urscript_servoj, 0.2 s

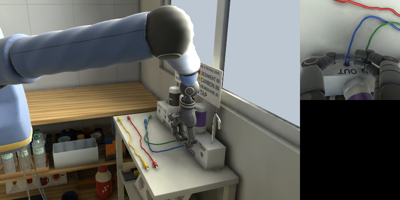R joints 111 48 -125 106 -59 10 62, 754 -308 67, 4 15 -99, 10 98 15, 21, tips 0 -23 159, 15 21 160, -15 21 160. Torso joints 576. Base. Camera 111 -1188 641, 45 83 -33, 88 -48 0
servoj([1.9323, 0.8457, -2.1885, 1.8554, -1.0344, 0.1768, 1.0840])
rq_move(220)
set_thumb([0.000, -0.023, 0.159])
set_index([0.015, 0.021, 0.160])
set_middle([-0.015, 0.021, 0.160])
set_torso([0.576])
set_base([0.000, 0.000, 0.0000])

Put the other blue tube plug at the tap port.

servoj([1.9822, 0.8331, -2.1829, 1.9461, -1.0470, 0.1170, 1.0713])
rq_move(221)
set_index([0.015, 0.020, 0.160])
